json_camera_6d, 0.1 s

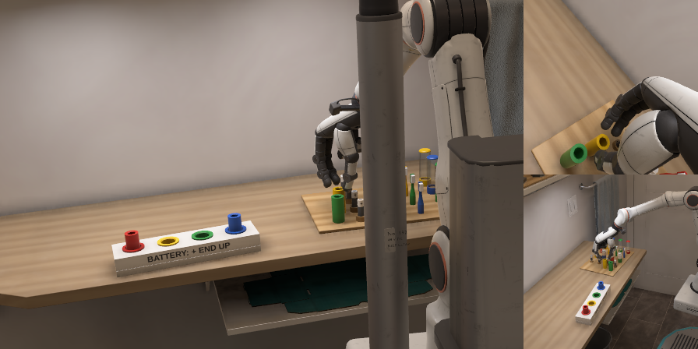R 174 14 1671, 8 95 31, -53 -22 82, 35, tips 21 38 177, 34 95 178, 9 94 178, -14 57 94, -30 55 84. Camera 639, -8 -95 -31
{"arm": {"position": [0.174, 0.014, 1.671], "rotation": [-0.844, 0.228, -0.485, -0.530, -0.223, 0.818], "gripper": 0.035, "thumb": [0.021, 0.038, 0.177], "index": [0.034, 0.095, 0.178], "middle": [0.009, 0.094, 0.178], "ring": [-0.014, 0.057, 0.094], "little": [-0.030, 0.055, 0.084]}}

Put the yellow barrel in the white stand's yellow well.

{"arm": {"position": [0.175, 0.029, 1.676], "rotation": [-0.844, 0.229, -0.485, -0.530, -0.223, 0.818], "gripper": 0.026, "thumb": [0.021, 0.043, 0.177], "index": [0.034, 0.089, 0.178], "middle": [0.009, 0.090, 0.178], "ring": [-0.014, 0.057, 0.093], "little": [-0.030, 0.055, 0.084]}}
